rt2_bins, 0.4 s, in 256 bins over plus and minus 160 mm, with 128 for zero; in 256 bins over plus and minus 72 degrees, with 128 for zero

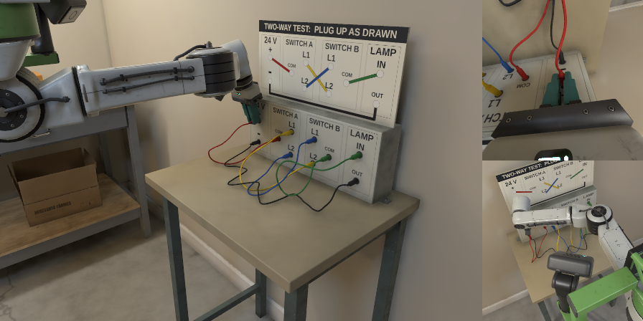R 1019 174 136, 33 -1 -94, 0 100 -1, 12. Base. Camera 249 -712 499, 58 71 -40, 77 -63 -2

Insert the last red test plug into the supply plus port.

0 135 128 129 128 127 128 255 128 128 128
